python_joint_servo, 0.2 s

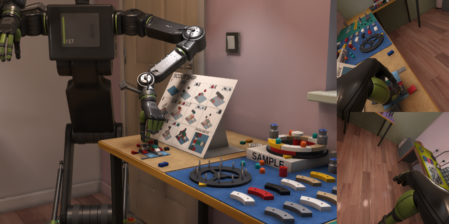R joints 75 44 -58 117 -125 98 -120, 493 -165 352, 0 0 -100, 100 0 0, 96, tips 15 -12 123, 21 106 124, 4 106 125, -13 107 122, -28 104 102. L joints 68 59 -110 108 16 -53 120, 471 281 57, 12 -20 -97, -88 -47 -1, 4, tips 16 -33 124, 16 -59 126, 7 -44 65, -10 -43 58, -22 -41 52. Torso joints 475. Base. Camera 1983 328 416, -98 2 -17, 3 100 -1
right.servo_j([1.316, 0.761, -1.012, 2.038, -2.178, 1.712, -2.091])
right.gripper.move(0.096)
right.move_thumb(0.015, -0.012, 0.123)
right.move_index(0.021, 0.106, 0.124)
right.move_middle(0.004, 0.106, 0.125)
right.move_ring(-0.013, 0.107, 0.122)
right.move_little(-0.028, 0.104, 0.102)
left.servo_j([1.191, 1.029, -1.927, 1.879, 0.272, -0.928, 2.091])
left.gripper.move(0.004)
left.move_thumb(0.016, -0.033, 0.124)
left.move_index(0.016, -0.059, 0.126)
left.move_middle(0.007, -0.044, 0.065)
left.move_ring(-0.010, -0.043, 0.058)
left.move_little(-0.022, -0.041, 0.052)
torso.move(0.475)
base.move(0.000, 0.000, 0.000)

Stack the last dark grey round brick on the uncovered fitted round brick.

left.servo_j([1.177, 1.023, -1.924, 1.866, 0.258, -0.922, 2.101])
left.gripper.move(0.000)
left.move_thumb(0.017, -0.039, 0.122)
left.move_index(0.017, -0.053, 0.124)
left.move_middle(0.007, -0.045, 0.064)
left.move_little(-0.021, -0.041, 0.051)
